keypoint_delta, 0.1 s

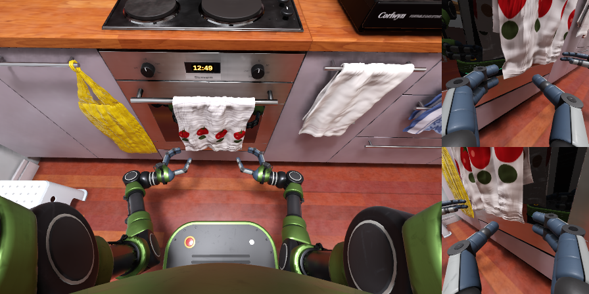R 111 786 405, -64 0 77, 77 0 64, 56, tips 0 -37 145, 12 36 146, -12 36 146. L -173 785 402, 65 0 76, 76 0 -65, 56, tips 0 37 145, 12 -36 147, -12 -36 146. Base. Head 0 60. Camera 1179, 0 87 50, 100 0 0

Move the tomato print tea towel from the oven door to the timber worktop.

R493500519496501498503501504t500500500i500500500m500501499 L505499519503501498496501504t500501500i500499500m500500500 E500500
